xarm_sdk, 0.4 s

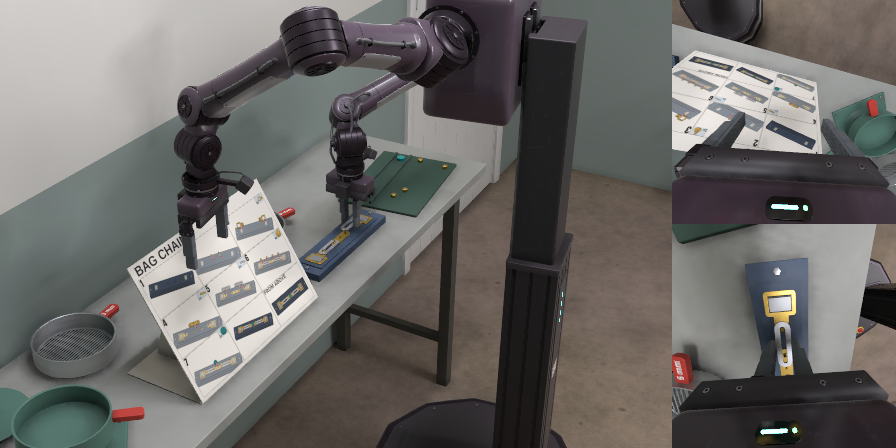R 372 -114 51, 0 0 -100, -99 16 0, 21. L 434 463 288, 0 0 -100, 0 100 0, 110. Base. Camera -409 1855 1259, 33 -80 -50, -93 -38 -2
right.set_servo_cartesian([371.8, -114.3, 51.2, 179.9, 0.1, -98.9])
right.set_gripper_position(161)
left.set_servo_cartesian([434.2, 462.6, 288.0, -179.9, -0.1, 180.0])
left.set_gripper_position(850)
base.move(0.0, 0.0, 0.0)

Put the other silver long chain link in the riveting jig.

right.set_servo_cartesian([371.2, -115.2, 50.4, 179.9, 0.1, -99.0])
right.set_gripper_position(0)
left.set_servo_cartesian([434.1, 462.7, 287.9, -180.0, -0.1, 180.0])
base.move(-0.2, -0.2, 0.0)
